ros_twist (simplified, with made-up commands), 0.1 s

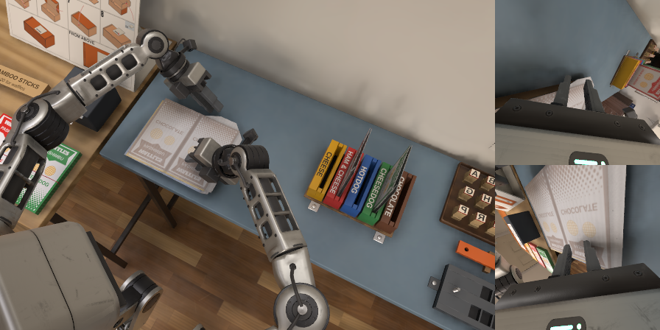R 481 121 46, -13 67 -73, 17 -71 -68, 24. L 621 188 47, 14 -66 -74, 15 -72 67, 26. Base. Camera 254 -224 906, 32 26 -91, 63 -77 0

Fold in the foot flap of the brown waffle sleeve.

right_twist: {linear: {x: 0.000, y: 0.000, z: 0.000}, angular: {x: 0.00, y: 0.00, z: 0.00}}
right_gripper: {position: 0.026}
left_twist: {linear: {x: 0.000, y: 0.000, z: 0.000}, angular: {x: 0.00, y: 0.00, z: 0.00}}
left_gripper: {position: 0.026}
cmd_vel: {linear: {x: 0.000, y: 0.000}, angular: {z: 0.00}}
